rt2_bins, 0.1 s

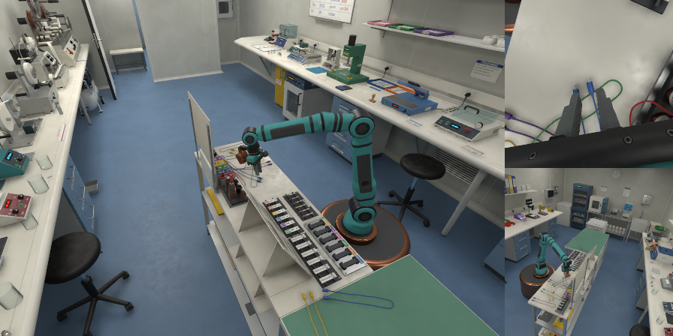R 656 -244 74, -15 17 -97, 76 65 0, 22. Camera 1104 881 981, -28 -76 -59, -94 35 -1

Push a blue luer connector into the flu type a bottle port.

0 128 128 120 127 127 129 213
